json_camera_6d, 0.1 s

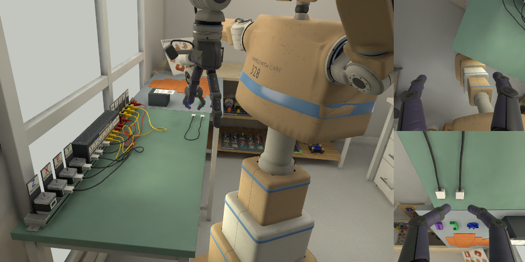R -15 -126 1531, 1 64 77, -99 -11 10, 32, tips 0 -25 145, 0 24 146. L 13 -50 640, -5 91 42, -37 -40 84, 126, tips 0 75 146, 0 -74 147. Base. Camera 583, 5 -91 -42
{"right": {"position": [-0.015, -0.126, 1.531], "rotation": [-0.152, 0.762, -0.630, -0.988, -0.111, 0.103], "gripper": 0.032, "thumb": [0.000, -0.025, 0.145], "index": [0.000, 0.024, 0.146]}, "left": {"position": [0.013, -0.050, 0.640], "rotation": [-0.928, 0.112, -0.355, -0.369, -0.404, 0.837], "gripper": 0.126, "thumb": [0.000, 0.075, 0.146], "index": [0.000, -0.074, 0.147]}, "base": [0.000, 0.000, 0.000]}

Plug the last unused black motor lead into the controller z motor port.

{"right": {"position": [-0.014, -0.125, 1.531], "rotation": [-0.153, 0.763, -0.628, -0.988, -0.111, 0.106], "gripper": 0.032, "thumb": [0.000, -0.025, 0.145], "index": [0.000, 0.024, 0.146]}, "left": {"position": [0.014, -0.050, 0.640], "rotation": [-0.928, 0.113, -0.355, -0.369, -0.404, 0.837], "gripper": 0.126, "thumb": [0.000, 0.075, 0.146], "index": [0.000, -0.074, 0.147]}, "base": [0.000, 0.000, 0.000]}
